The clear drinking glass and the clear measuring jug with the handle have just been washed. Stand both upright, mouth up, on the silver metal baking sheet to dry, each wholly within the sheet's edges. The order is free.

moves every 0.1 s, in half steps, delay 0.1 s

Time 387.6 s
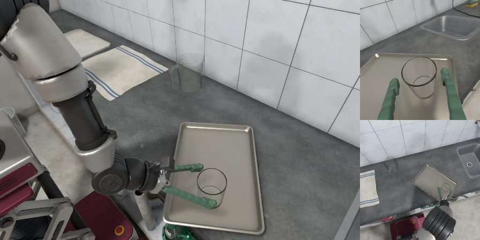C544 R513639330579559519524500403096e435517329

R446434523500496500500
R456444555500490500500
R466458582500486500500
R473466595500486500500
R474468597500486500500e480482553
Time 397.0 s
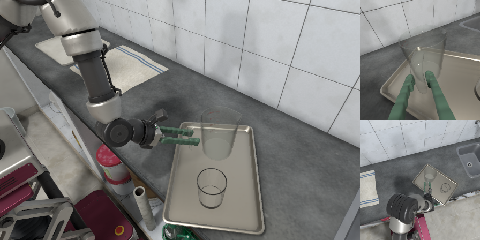C544 R508641372573557537546499411058e433522368

R499500497500500500540
R496500498501500498538
hold
R497498496500500500500
R492488493
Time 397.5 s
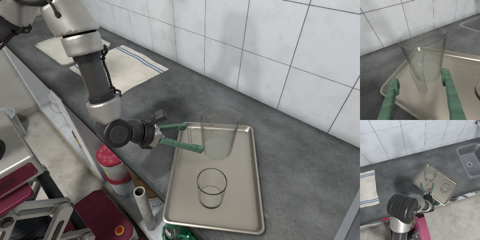C544 R508641372573557537546499411096e434522368

R483474489
R468456483
R458440477
R453430474
R452430471
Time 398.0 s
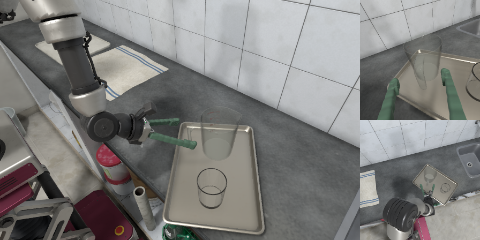C544 R499626368573557537546499411096e425510364

R459440475
R469456481
R482474488
hold
hold
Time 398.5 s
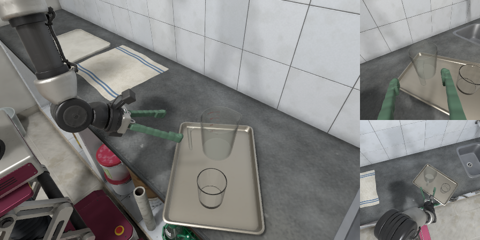C544 R493618365573557537546499411096e417500359

hold
hold
hold
hold
hold
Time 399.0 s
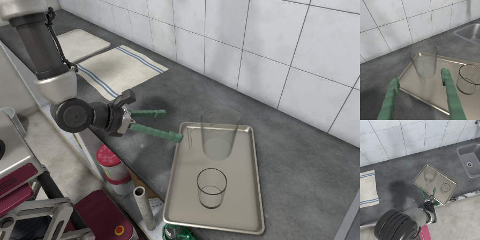C544 R493619365573557537546500411096e417500359

hold
hold
hold
hold
hold
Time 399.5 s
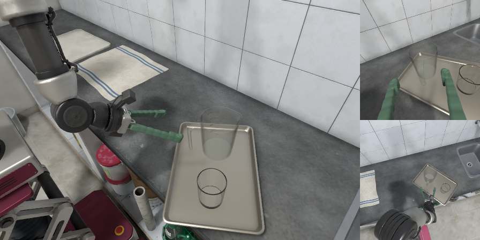C544 R493618365573557537546500411096e417500359

done
